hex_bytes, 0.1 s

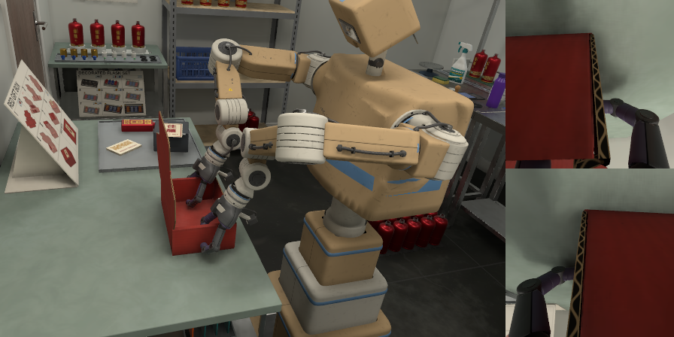R -130 681 1035, -48 86 -16, 31 -1 -95, 22, tips 0 -20 130, 0 19 131. L -66 670 820, -49 86 -15, 29 0 -96, 6, tips 0 13 126, 0 -9 125. Base. Camera 685, 5 47 88, 100 -10 0

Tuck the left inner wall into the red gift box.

800800800800800800CC3800800800800800800800800800800800800FFF8007E97FB80081081F800800800
